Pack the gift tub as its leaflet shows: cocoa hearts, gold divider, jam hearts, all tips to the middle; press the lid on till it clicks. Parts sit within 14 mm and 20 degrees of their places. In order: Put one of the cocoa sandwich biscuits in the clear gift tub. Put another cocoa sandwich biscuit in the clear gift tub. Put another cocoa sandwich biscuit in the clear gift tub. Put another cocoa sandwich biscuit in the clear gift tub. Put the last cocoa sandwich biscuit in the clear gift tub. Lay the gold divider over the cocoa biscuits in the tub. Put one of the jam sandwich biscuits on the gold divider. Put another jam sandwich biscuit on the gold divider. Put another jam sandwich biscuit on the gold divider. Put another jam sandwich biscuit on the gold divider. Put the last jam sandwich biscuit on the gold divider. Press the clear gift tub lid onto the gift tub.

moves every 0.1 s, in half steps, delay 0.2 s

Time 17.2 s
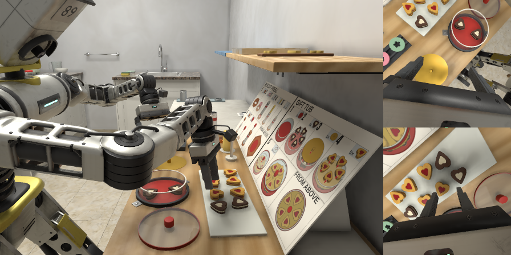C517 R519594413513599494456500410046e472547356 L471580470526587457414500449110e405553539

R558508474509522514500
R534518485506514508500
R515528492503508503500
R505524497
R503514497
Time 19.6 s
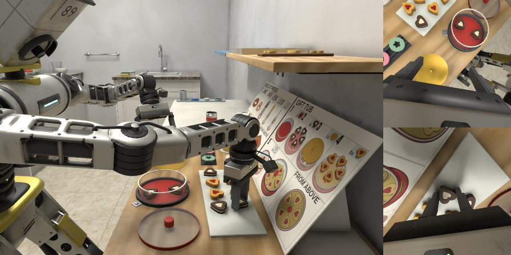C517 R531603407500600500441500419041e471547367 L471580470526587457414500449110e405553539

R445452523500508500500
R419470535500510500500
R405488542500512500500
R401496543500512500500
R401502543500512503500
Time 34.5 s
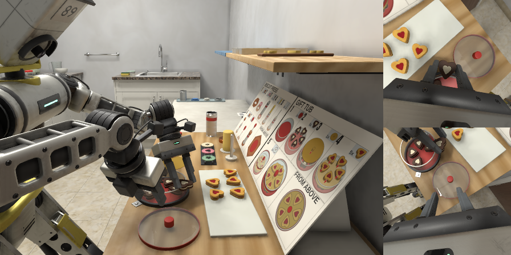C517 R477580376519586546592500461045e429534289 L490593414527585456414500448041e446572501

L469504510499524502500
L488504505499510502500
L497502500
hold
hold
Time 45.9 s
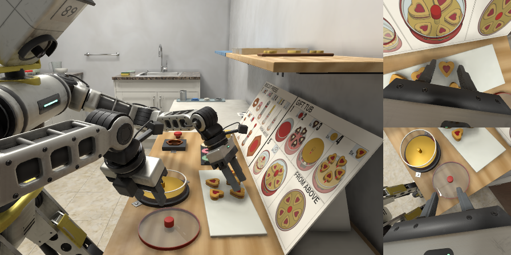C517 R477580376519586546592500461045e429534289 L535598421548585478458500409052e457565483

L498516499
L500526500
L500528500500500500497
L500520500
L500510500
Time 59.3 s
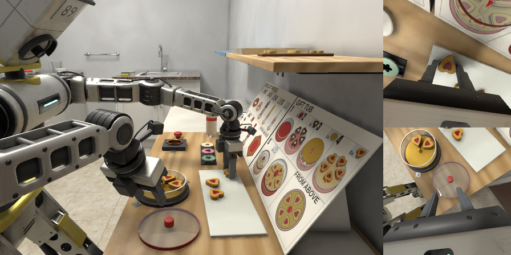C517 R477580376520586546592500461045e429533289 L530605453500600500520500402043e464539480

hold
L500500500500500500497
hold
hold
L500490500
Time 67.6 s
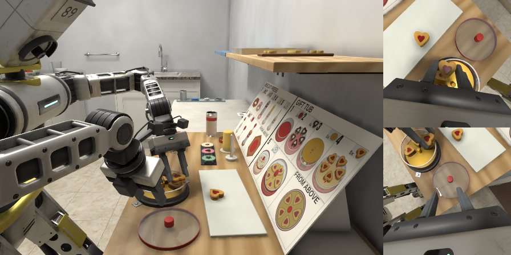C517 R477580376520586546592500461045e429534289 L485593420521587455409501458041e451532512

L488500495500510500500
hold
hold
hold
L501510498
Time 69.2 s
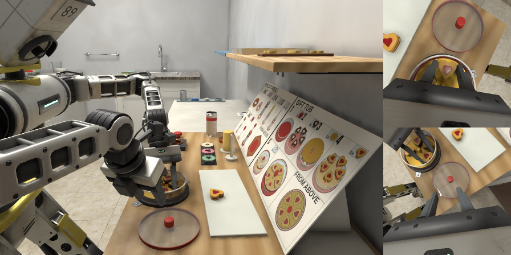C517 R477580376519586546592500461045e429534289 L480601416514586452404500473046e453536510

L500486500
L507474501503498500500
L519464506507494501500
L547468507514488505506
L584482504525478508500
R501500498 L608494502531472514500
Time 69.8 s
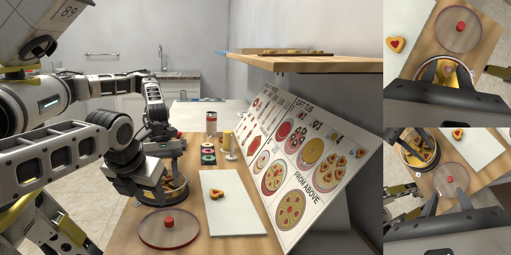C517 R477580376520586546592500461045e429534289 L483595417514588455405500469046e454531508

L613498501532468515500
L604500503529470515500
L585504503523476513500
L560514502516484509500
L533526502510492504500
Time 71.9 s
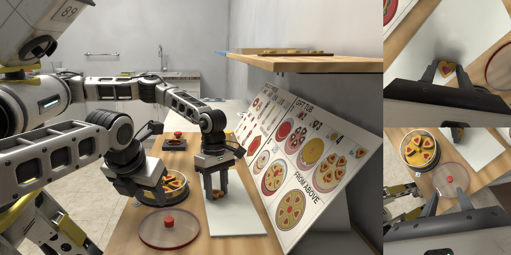C517 R478580376520586546592500461045e429534289 L517605418507599490419500441046e465535475

L500500500500500500497
hold
L500500500500500500497
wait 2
L500492500
L497480500
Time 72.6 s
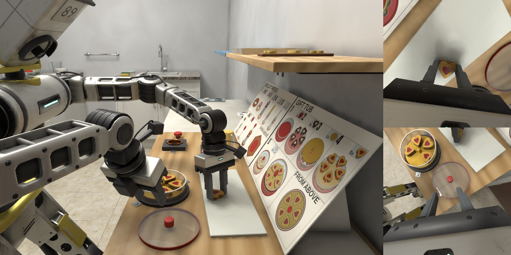C517 R478580376520586546592500461045e429534289 L517605418507599490419500441041e465535475

L487460502500510500500
L473446503500526500500
L445454505500552500500e491464543
L421472505500574500500
L408488507500584500500
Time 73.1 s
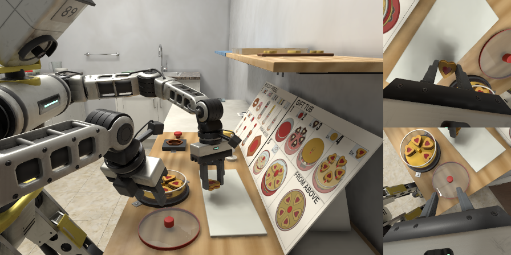C517 R478580376519586546592500461045e429534289 L511595419505599489409500459041e464529481

L406498508500588500500
L404504509502590501500
L403506508502590501500
L406506508500588503500
L411506507500584503500
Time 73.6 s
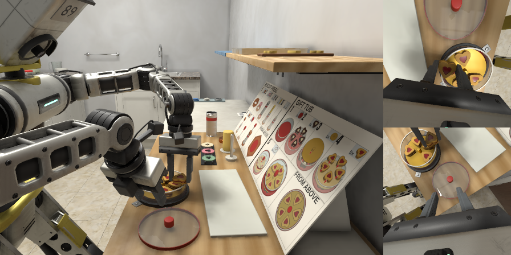C517 R478580376519586546592500461045e429533289 L485594420496599489408501539041e461528493

L427506505499568502500
L446504503500548500500e498496506
L470502503502528501500
L489500501502512501500
L497500500
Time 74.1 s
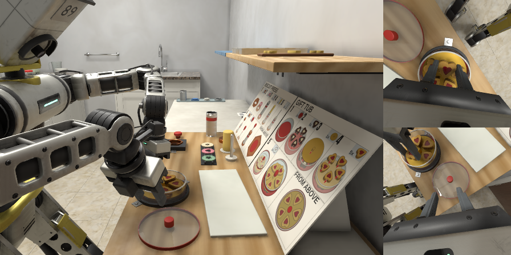C517 R478580376519586546592500461045e429533289 L468595422491599493442500582041e460528495

hold
hold
L498510499
L495520496
L494528498
L497532497
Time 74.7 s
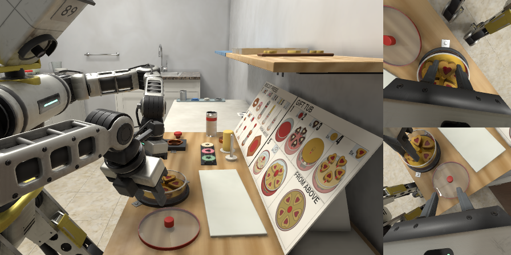C517 R478580376520586546592500461045e429533289 L467596422490599494443500582041e460529495

L498524499
L500512500500500500505
hold
hold
hold
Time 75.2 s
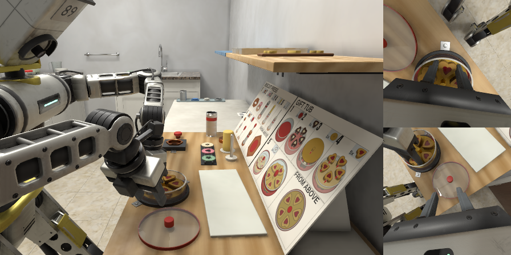C517 R478580376520586546592500461045e429533289 L467602421490599494443500582041e461532494

hold
hold
hold
hold
R509510514497504500497 L500492500
R520522528493510502500 L502480501
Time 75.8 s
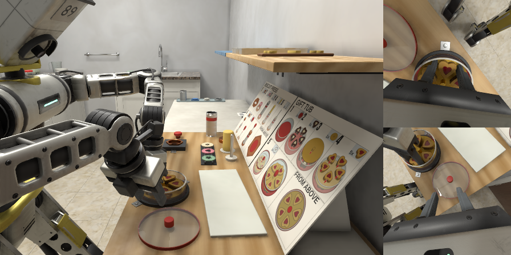C517 R478580376519586546592500461045e429533289 L467602421490599493443500582046e461532494

R533546547490516505500 L509460511499494502500
R539564556489520506497 L517444526496482505500
R530564542493514505500 L529432546493462508500
R514550520496508502497 L538432566488444511500
R505530507 L543442575485434511500
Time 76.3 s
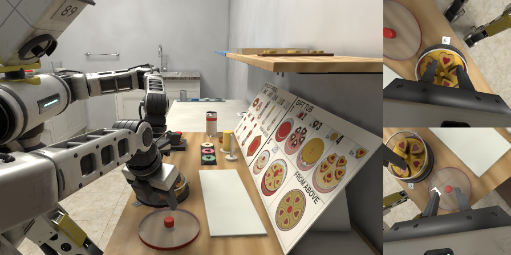C517 R485593387521590537586501450039e446537300 L471590427488599489432500573046e457527502

R502512504 L545460579485432511500e443490577
R500504500 L546478581485430508500
L546492581482430505500
L545500579482430503500
L545502579482432500500
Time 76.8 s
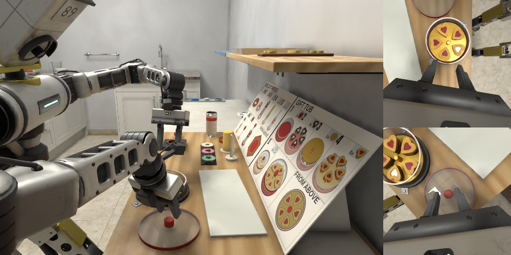C517 R486597388522591536586500448036e448538301 L483580448495594467401500517046e441526523

L545500579483432498500
L543500575484434497500
L535500560486448495500
L526500544491462495500
L514500526495478496500
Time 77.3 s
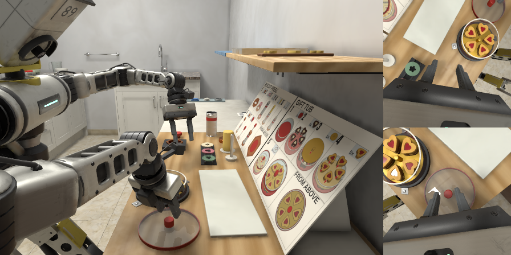C517 R486597388522591536586500448036e447538301 L494580469520588456409500458046e424531535

L506500511498492499500
hold
hold
hold
hold
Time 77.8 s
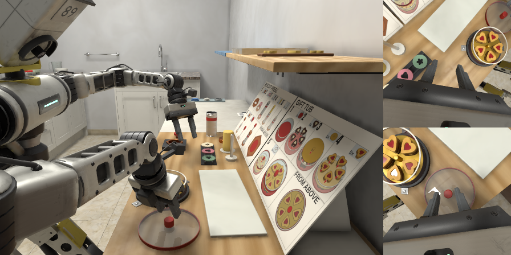C517 R486597388522591536586500448036e447538301 L496580472526587457414500449046e422531536

hold
L498500499
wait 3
R500508500
R500516500
R500526500
R500530500e502508501
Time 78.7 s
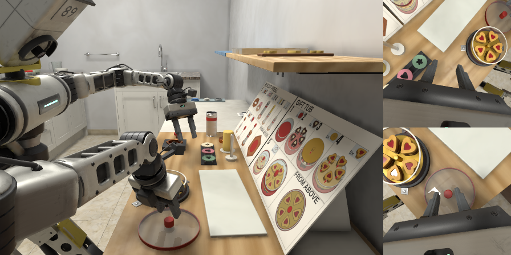C517 R486598388522591536586500448036e448539301 L496580472525587457414500449046e422531536

R500522500e502504501
R500510500500500500464e502500501
hold
R500502500
R500502500
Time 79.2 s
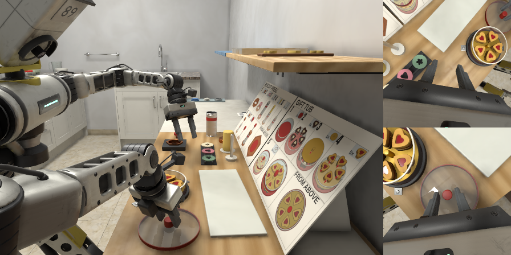C517 R486603388522591536586500448024e448540302 L496580472525587457414500449046e422531536

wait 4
R500494500
R500482500
R500458503
R498442509
R494444534
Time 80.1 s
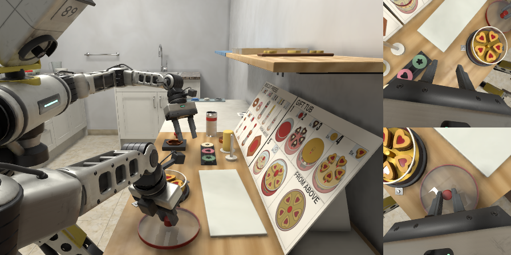C517 R486601388522591536586500448022e448539301 L496580472525587457414500449046e422531536

R487458566
R481480595e566488571
R479496612e572492590
R478504616 Le500496500
R477504611
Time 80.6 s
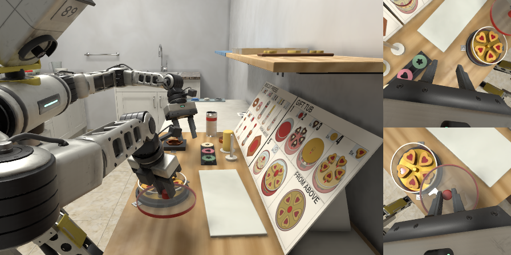C517 R482590404522591536586500448022e461535316 L496580472525587457414500449046e422531536

R482504590
R487504566
R492502536
R498500514
R499500504
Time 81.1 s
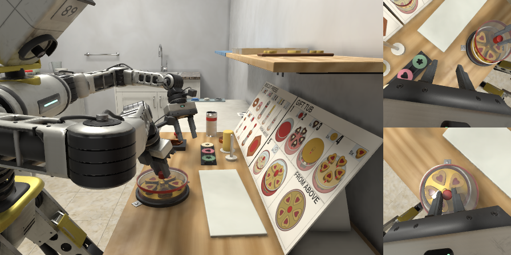C517 R478591428522591536586500448022e470536337 L496580472525587457414500449046e422531536

hold
hold
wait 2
R500502497
R500506497
R500508500
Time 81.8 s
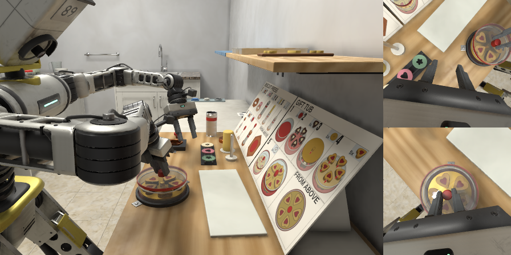C517 R477591429522591536586500448022e470536337 L496580472525587457414500449046e422531536

R500510500
R500512500
R500512500
R500512500
R500514500
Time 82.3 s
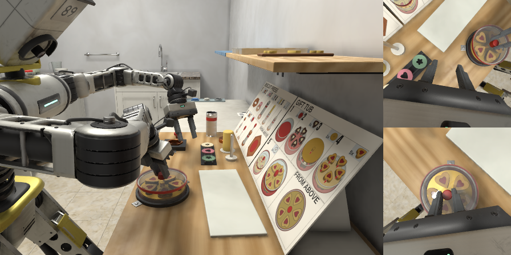C517 R477594429522591536586500448022e470538337 L496580472525587457414500449046e422531536

R500520500
R502526501 L500502500
R502530501
R502536501
R502538501
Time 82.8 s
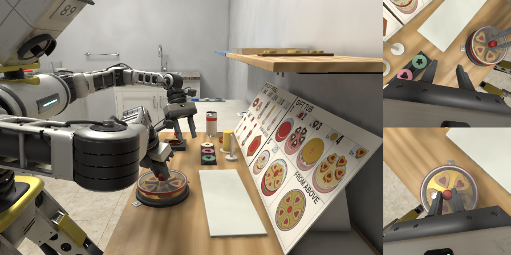C517 R477595429523590537586500448022e470539337 L495580472526587457414500449046e422531536

hold
hold
R502536501
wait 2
R502528501
R500520500
R500510500
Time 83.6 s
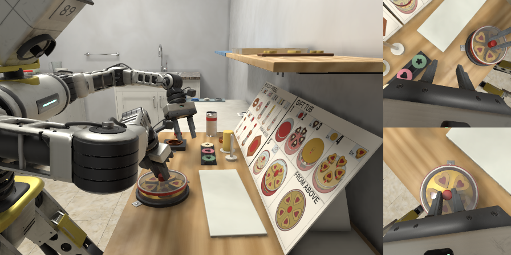C517 R477595429523590538586499449022e470539337 L495580472526587457414500449046e422531536

R498500499
R498496499
R500492500
R500492500
hold
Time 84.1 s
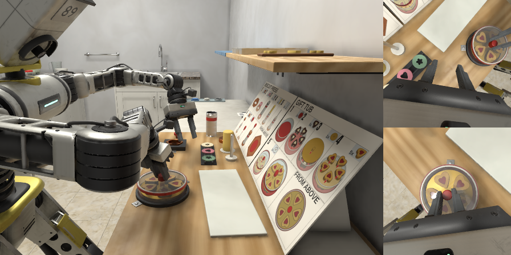C517 R477594429522591536586500448022e470538337 L496580472525587457414500449046e422531536

R500496500
hold
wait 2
R500502500
R500506500
R500506500
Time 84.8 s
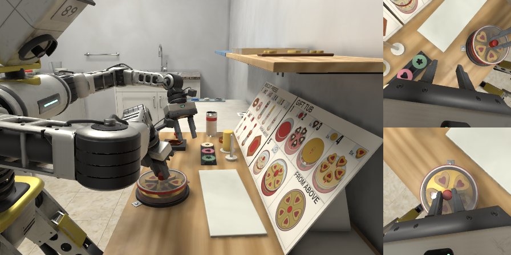C517 R477594429522591536586500448022e470538337 L496580472525587457414500449046e422531536

R500504500500500500528
hold
hold
hold
R498500499
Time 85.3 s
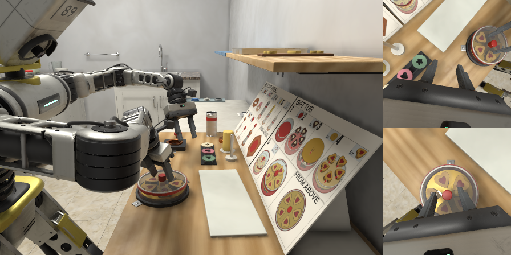C517 R477595429522591536586500448050e470539337 L496580472525587457414500449046e422531536

R498492499
R500480497
R498460487
R494442471
R490434438e476458436
R486432410e459458411
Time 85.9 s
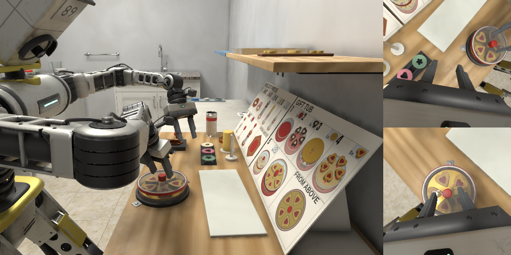C517 R477589427522591536586500448050e469534334 L496580472525587457414500449046e422531536

R485432396e442464396
R482440396
R485462415
R490482438
R495494466
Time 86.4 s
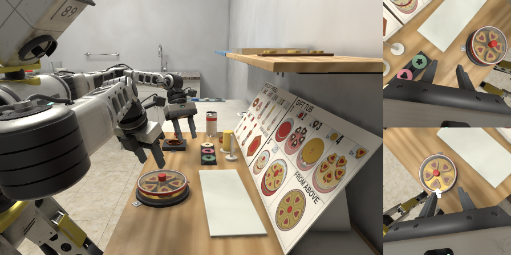C517 R473571402522590537586500448050e455527309 L496580472525587457414500449046e422531536

R498500487
R500502497
hold
hold
hold
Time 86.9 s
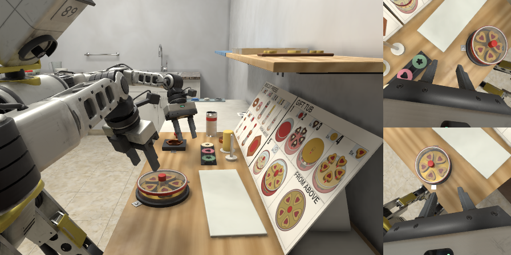C517 R472570396522591536586500448050e451527305 L496580472525587457414500449046e422531536

hold
hold
hold
hold
hold
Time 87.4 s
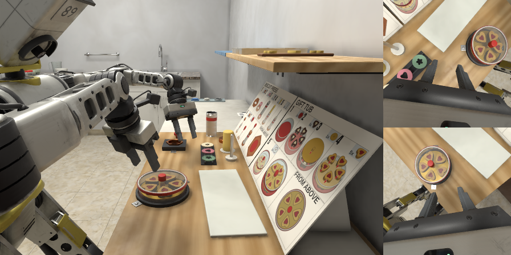C517 R472570396522591536586500448050e451527305 L496580472525587457414500449046e422531536

hold
hold
hold
hold
hold
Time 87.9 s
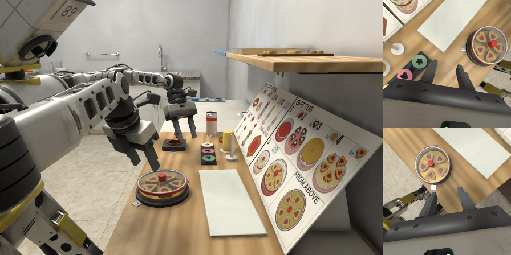C517 R472570396522591536586500448050e451527305 L496580472525587457414500449046e422531536

done
